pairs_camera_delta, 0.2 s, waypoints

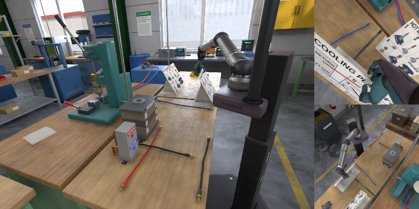R 429 -288 1579, 54 81 24, -81 41 42, 19, tips 17 23 107, 17 71 107, 6 44 74, -10 41 63, -21 39 57. Base. Camera 664, -6 -91 -42

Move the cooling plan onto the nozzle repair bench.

position x=+1 y=-1 z=+0 rotation rx=-0.3 ry=+0.4 rz=+0.5 grip=+1 thumb thumb_x=+0 thumb_y=+0 thumb_z=+0 index index_x=+0 index_y=+0 index_z=+0 middle middle_x=+0 middle_y=+0 middle_z=+1 ring ring_x=+0 ring_y=+0 ring_z=+2 little little_x=+0 little_y=+0 little_z=+2 | base forward=+0 left=+0 turn_left=+0.0
